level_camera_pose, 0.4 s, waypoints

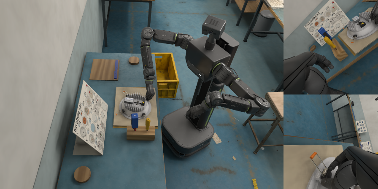R 114 1376 1227, -36 90 -24, 54 0 -84, 9, tips 13 23 104, 13 51 106, 5 38 53, -8 36 47, -19 35 42. L 379 1181 916, 0 100 0, 99 0 10, 53, tips 13 -7 104, 20 -72 105, 5 -72 105, -9 -34 55, -18 -32 50. Base. Camera 1410, 4 74 68, 100 -5 0
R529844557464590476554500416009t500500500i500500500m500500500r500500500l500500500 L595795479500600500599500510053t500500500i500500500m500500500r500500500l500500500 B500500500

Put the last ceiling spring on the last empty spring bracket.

R528844557464590477554500416012t500497500i500502500m500500501 Lt500501500r500500499l501500499
